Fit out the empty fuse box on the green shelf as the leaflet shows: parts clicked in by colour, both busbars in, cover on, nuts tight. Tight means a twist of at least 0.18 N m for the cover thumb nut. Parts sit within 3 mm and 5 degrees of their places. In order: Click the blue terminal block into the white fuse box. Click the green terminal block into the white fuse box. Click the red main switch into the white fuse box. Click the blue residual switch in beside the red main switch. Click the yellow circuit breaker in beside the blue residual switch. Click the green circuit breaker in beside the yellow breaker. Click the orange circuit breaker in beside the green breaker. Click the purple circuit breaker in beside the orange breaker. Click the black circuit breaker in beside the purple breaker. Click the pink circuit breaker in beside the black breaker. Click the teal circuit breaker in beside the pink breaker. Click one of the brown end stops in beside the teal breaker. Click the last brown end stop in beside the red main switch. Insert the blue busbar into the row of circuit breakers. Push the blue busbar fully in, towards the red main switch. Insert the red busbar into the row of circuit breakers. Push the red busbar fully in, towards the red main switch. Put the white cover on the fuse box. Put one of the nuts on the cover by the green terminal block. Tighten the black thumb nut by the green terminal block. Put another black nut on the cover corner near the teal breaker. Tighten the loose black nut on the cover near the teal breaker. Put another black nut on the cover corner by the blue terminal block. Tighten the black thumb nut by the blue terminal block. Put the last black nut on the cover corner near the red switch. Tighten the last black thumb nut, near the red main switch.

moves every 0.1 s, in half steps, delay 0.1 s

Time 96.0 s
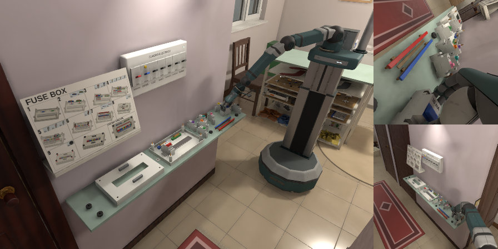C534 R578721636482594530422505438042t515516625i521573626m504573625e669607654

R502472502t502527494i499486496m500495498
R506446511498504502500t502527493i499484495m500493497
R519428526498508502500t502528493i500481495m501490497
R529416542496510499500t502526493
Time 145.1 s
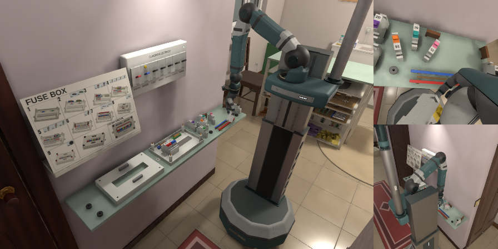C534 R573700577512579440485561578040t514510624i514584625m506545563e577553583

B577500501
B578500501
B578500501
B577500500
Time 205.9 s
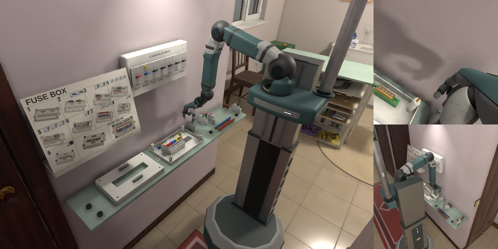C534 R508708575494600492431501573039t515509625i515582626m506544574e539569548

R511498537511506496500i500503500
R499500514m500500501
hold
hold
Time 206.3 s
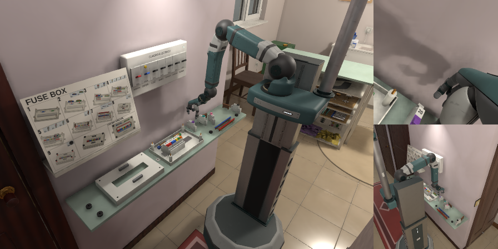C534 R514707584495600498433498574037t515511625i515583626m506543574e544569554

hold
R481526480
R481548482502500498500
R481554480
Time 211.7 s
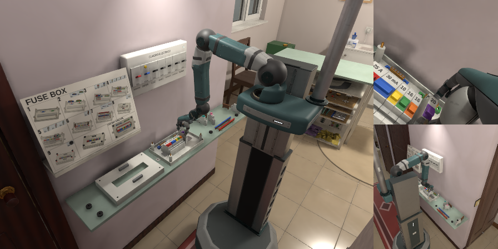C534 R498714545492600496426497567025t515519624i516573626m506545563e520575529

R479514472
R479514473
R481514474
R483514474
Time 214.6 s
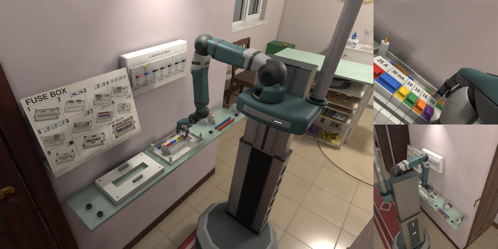C534 R497719544492600495426497568030t515515624i516577626m506545563e519581529

R522460502507502493500t500496500i500505500m500498507
R544468517510502490500m500500506
R554476525512502488500t500501500m500500505
R556482527513504486500
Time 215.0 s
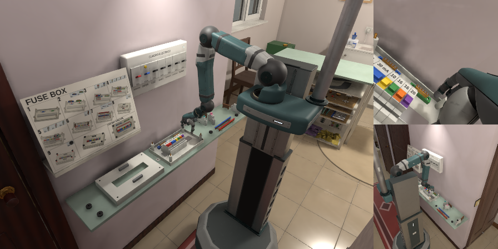C534 R508711550496600500427497568038t515510624i516583626m506543571e524573533

R552486524512504488500
R541488520511504488500
R517492505
hold
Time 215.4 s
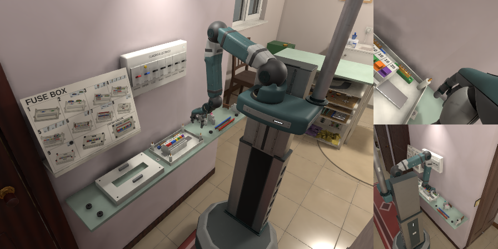C534 R522707559504600507428497569038t515510624i516583626m506543574e534569541

Rm500500501
hold
hold
B496500500
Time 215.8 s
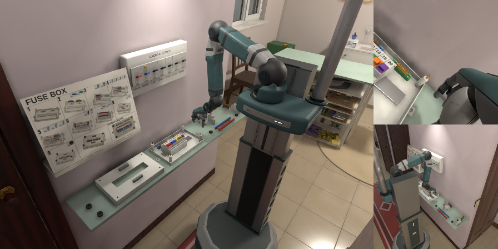C534 R523707559504600508428498569038t515510624i516583626m506543574e535568542

B488500500
B479500500
B470500500
B462500500
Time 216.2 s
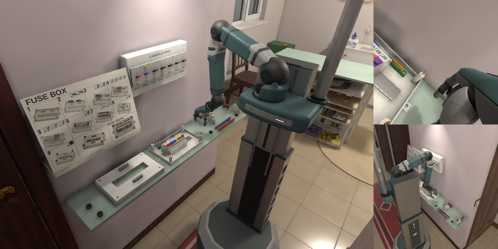C534 R527707563504600508428498569038t515510624i516583626m506543575e538568545

R477502481 B455500500
B448500500
B442500500
B438500500
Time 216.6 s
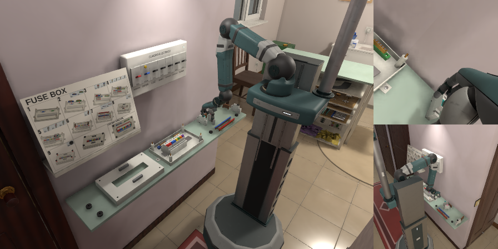C534 R540707578504600508428498569038t515510624i516583626m506543575e550568559

B433500500
B431500500
B428500500
B426500500
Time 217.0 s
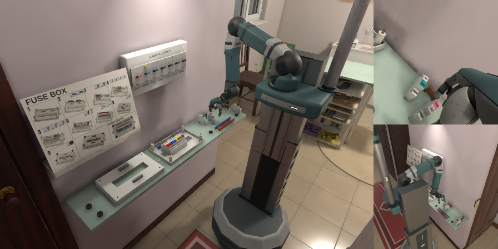C534 R555707596506599509428498570038t515510624i516583626m506543575e569567579

R500500500500500500500 B427500500
B430500500
B433500500
B436500500
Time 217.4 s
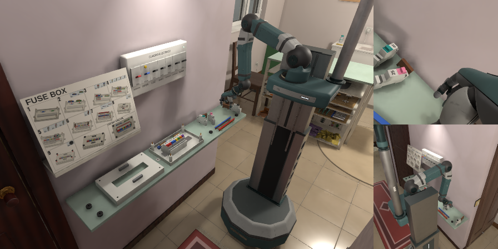C534 R576707620505600508428498570038t515510624i516583626m506543575e589567602

B440500500
B446500500
B452500500
B459500500
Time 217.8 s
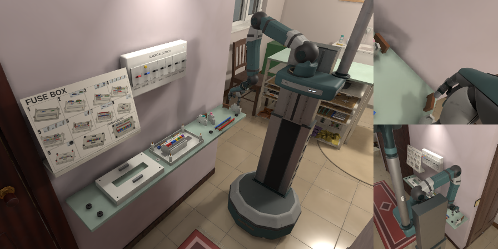C534 R592707639505600508428498570038t515510624i516583626m506543575e606567622

R500500500 B467500500
B476500500
B485500500
B493500500
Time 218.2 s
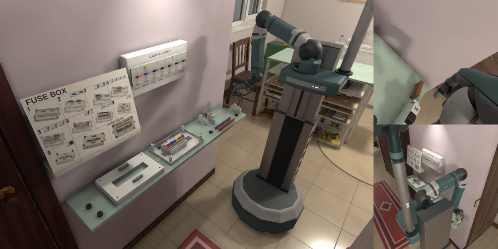C534 R601707648505600508428498570038t515510624i516583626m506543575e616567633

hold
hold
R495522493
R490544490498498502500
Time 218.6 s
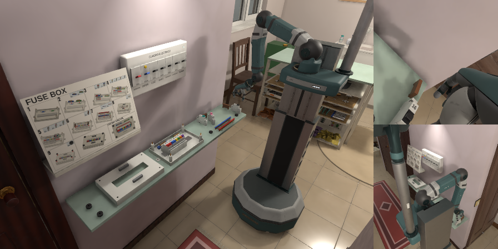C534 R601708649505600508428498570038t515510624i516583626m506543575e617567634

R489552492
R493546495
R499538496
R500528498
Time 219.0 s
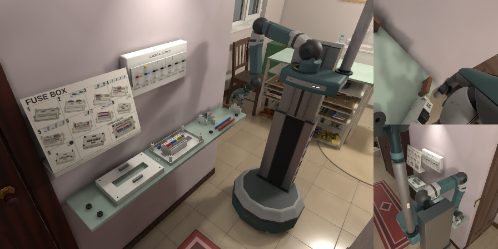C534 R600718647505600507428498569038t515510624i516583626m506543575e614577635

R500516500
R500506500
hold
hold
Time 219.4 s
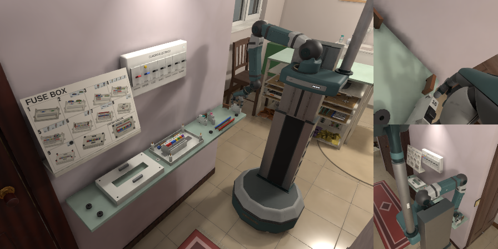C534 R600721647504600507428498569038t515510624i516583626m506543575e613581635

R502500498t500504500i500497500
R502500498502500500500
Rt500504500i500496500
Rt499504500i499495500
hold
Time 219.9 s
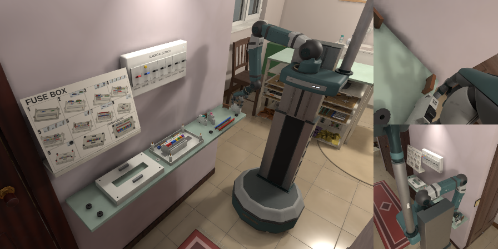C534 R600721647504600508428497569033t516514625i516580626m506543575e613582635

Rt500504500i500494500
Rt500504500i500493500
R500496500t500504500i500493500
R500478500t500504499i500493498m500500499
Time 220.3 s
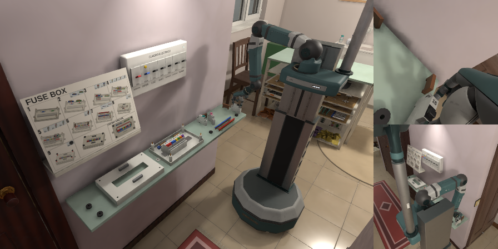C534 R600721647504600508428497569027t515517625i515575626m506543575e613582635

R500456502t501514497i502486496m500500497
R495428507t502523495i503479494
R491408513500498498500t502525494i503479494m500500497
R489402516i503478494m500500497
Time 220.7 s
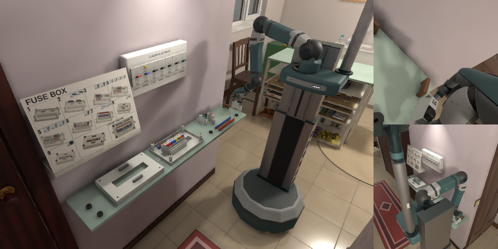C534 R600712648504600508428497569025t515518624i516572625m506543572e614573634

R489410516m500500497
R492444511i502477494m500500497
Rm500500497
R500498502
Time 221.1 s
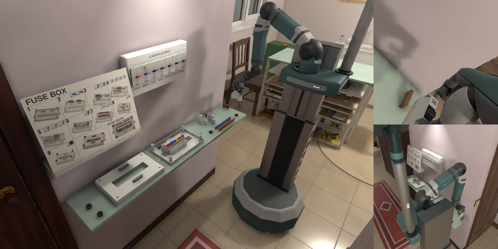C534 R598695651505600508427498568024t515519624i516572625m506543568e619555629

Rt502523495m500500497
hold
hold
Rm500501498 B501500500
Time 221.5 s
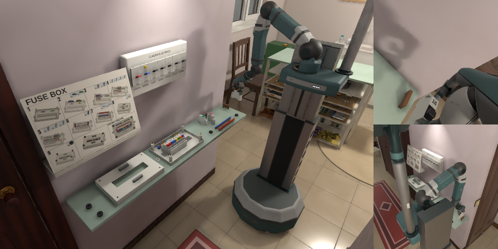C534 R598695651505600508427498568024t515518624i515572625m506543565e619554629

B506500500
B514500500
B523500500
B531500500
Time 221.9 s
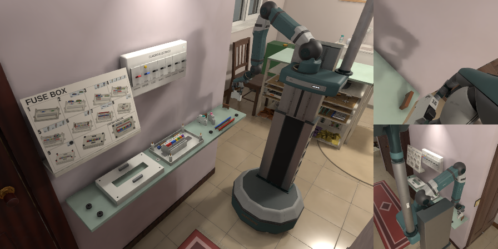C534 R596695649505600508427498568025t515518624i515572625m506544563e617554627

B538500500
B544500500
B550500500
B556500500
